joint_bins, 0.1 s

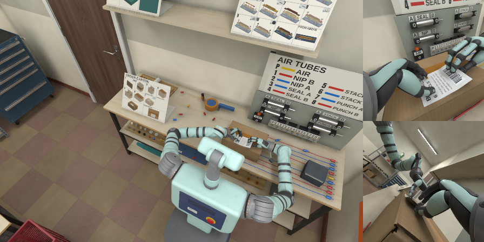R joints 43 33 -16 79 144 -81 -51, 533 -87 127, 4 77 -64, 3 64 77, 17, tips 13 23 104, 17 53 105, 3 53 105. L joints 63 40 -52 108 52 -66 104, 546 -11 119, 7 -59 -80, -99 4 -12, 31, tips 15 -18 105, 18 -61 105, 4 -61 105. Torso joints 219. Base. Camera -352 -103 1323, 55 33 -77, 47 -88 -4

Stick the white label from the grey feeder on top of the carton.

127 131 130 127 131 125 129 54 128 128 128 128 128 128 128 128 128 128 128 128 128 128 128 128 111 128 128 128 128 128 128 128 128 128 128 128 128 128
